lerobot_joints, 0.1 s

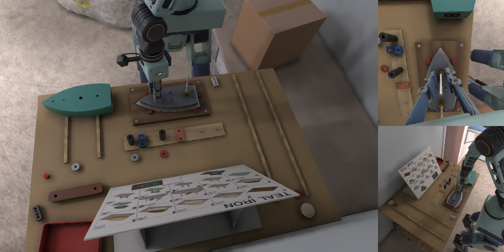R joints -26 32 -54 138 53 33 5, 322 -122 69, 0 0 -100, -97 -24 0, 27. Torso joints 383. Base. Camera 795 -154 747, -43 16 -89, 20 98 7
{"j1.pos": -25.8, "j2.pos": 32.3, "j3.pos": -54.2, "j4.pos": 138.2, "j5.pos": 52.5, "j6.pos": 33.0, "j7.pos": 4.8, "grip.pos": 20, "t1.pos": 382.9, "forward.pos": 0.0, "left.pos": 0.0, "turn_left.pos": 0.0}

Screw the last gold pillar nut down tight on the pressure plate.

{"j1.pos": -20.0, "j2.pos": 28.7, "j3.pos": -47.3, "j4.pos": 138.2, "j5.pos": 46.0, "j6.pos": 29.4, "j7.pos": -17.3, "grip.pos": 20, "t1.pos": 382.9, "forward.pos": 0.0, "left.pos": 0.0, "turn_left.pos": 0.0}
